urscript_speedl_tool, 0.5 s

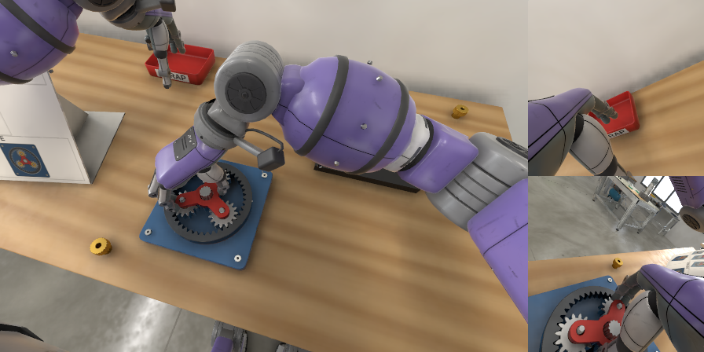R -112 367 176, -2 100 0, -96 -2 -29, 66, tips 14 6 125, 23 86 126, 6 88 125, -10 44 55. L -186 308 443, -1 100 0, -1 0 -100, 94, tips 15 8 124, 24 -101 126, 6 -102 125, -10 -41 66. Base. Head 15 60. Camera 420, 0 86 50, 100 0 0

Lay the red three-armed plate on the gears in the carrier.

speedl(in_tool([0.000, 0.000, 0.009, -0.01, 0.00, -0.02]), a=5) # right
rq_move(120) # right
set_thumb([0.000, -0.015, 0.000]) # right
set_index([0.002, 0.004, 0.000]) # right
set_middle([0.000, 0.010, 0.002]) # right
set_ring([0.000, 0.000, 0.000]) # right
speedl(in_tool([0.000, 0.000, 0.000, 0.00, 0.00, 0.00]), a=5) # left
rq_move(4) # left
set_thumb([0.000, 0.000, 0.000]) # left
set_index([0.000, 0.000, 0.000]) # left
set_middle([0.000, 0.000, 0.000]) # left
set_ring([0.000, 0.000, 0.000]) # left
set_base([0.000, 0.000, 0.000])
set_head([0.00, 0.00])
